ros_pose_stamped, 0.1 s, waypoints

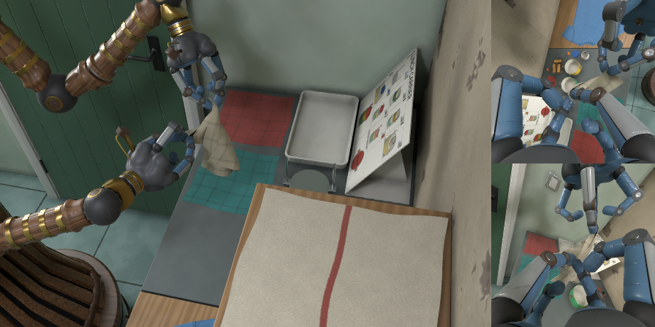R 669 105 1177, 45 88 -13, 85 -47 -24, 0, tips 0 -5 175, 34 0 132, -1 10 177, -34 0 132. L 731 180 1233, 40 -52 -76, -73 -68 7, 0, tips 0 6 176, 34 0 132, -1 -10 177, -34 0 132. Base. Camera 999 -806 2155, -13 65 -75, 99 13 -6
right_pose: {position: {x: 0.6687, y: 0.1049, z: 1.1775}, orientation: {x: -0.684, y: -0.312, z: -0.516, w: 0.410}}
right_gripper: {position: 0.0000}
right_thumb: {thumb_x: 0.0000, thumb_y: -0.0047, thumb_z: 0.1755}
right_index: {index_x: 0.0339, index_y: 0.0002, index_z: 0.1319}
right_middle: {middle_x: -0.0012, middle_y: 0.0104, middle_z: 0.1771}
right_ring: {ring_x: -0.0342, ring_y: -0.0001, ring_z: 0.1325}
left_pose: {position: {x: 0.7314, y: 0.1801, z: 1.2329}, orientation: {x: 0.863, y: -0.364, z: 0.305, w: 0.172}}
left_gripper: {position: 0.0000}
left_thumb: {thumb_x: 0.0000, thumb_y: 0.0060, thumb_z: 0.1763}
left_index: {index_x: 0.0343, index_y: -0.0001, index_z: 0.1318}
left_middle: {middle_x: -0.0012, middle_y: -0.0102, middle_z: 0.1771}
left_ring: {ring_x: -0.0342, ring_y: 0.0000, ring_z: 0.1318}
base: {forward: 0.0000, left: 0.0000, turn_left: 0.000}

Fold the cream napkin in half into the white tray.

right_pose: {position: {x: 0.6677, y: 0.0967, z: 1.1755}, orientation: {x: -0.667, y: -0.380, z: -0.537, w: 0.351}}
right_thumb: {thumb_x: 0.0000, thumb_y: 0.0015, thumb_z: 0.1720}
right_index: {index_x: 0.0340, index_y: 0.0002, index_z: 0.1318}
right_middle: {middle_x: -0.0002, middle_y: -0.0015, middle_z: 0.1702}
right_ring: {ring_x: -0.0343, ring_y: -0.0002, ring_z: 0.1324}
left_pose: {position: {x: 0.7315, y: 0.1823, z: 1.2320}, orientation: {x: 0.881, y: -0.326, z: 0.291, w: 0.183}}
left_gripper: {position: 0.0006}
left_thumb: {thumb_x: 0.0000, thumb_y: -0.0009, thumb_z: 0.1720}
left_index: {index_x: 0.0344, index_y: -0.0001, index_z: 0.1318}
left_middle: {middle_x: 0.0001, middle_y: 0.0001, middle_z: 0.1708}
left_ring: {ring_x: -0.0346, ring_y: 0.0000, ring_z: 0.1325}
